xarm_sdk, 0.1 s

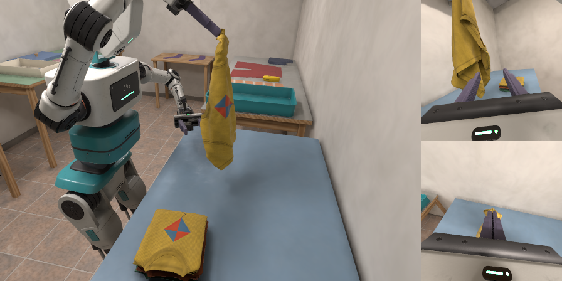R 470 9 582, 79 7 -61, 9 -100 0, 2. L 391 53 209, 45 -88 15, -89 -45 -1, 67. Base. Camera 639 -863 691, -17 86 -49, 98 21 3
right.set_servo_cartesian([469.9, 8.5, 582.3, 179.8, -52.2, 5.2])
right.set_gripper_position(15)
left.set_servo_cartesian([391.4, 53.1, 209.5, -2.5, -81.5, 119.3])
left.set_gripper_position(444)
base.move(0.0, 0.0, 0.0)

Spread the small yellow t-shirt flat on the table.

right.set_servo_cartesian([469.9, 8.4, 582.4, 179.8, -52.3, 5.1])
right.set_gripper_position(13)
left.set_servo_cartesian([392.4, 35.5, 206.6, -1.0, -79.5, 120.3])
left.set_gripper_position(334)
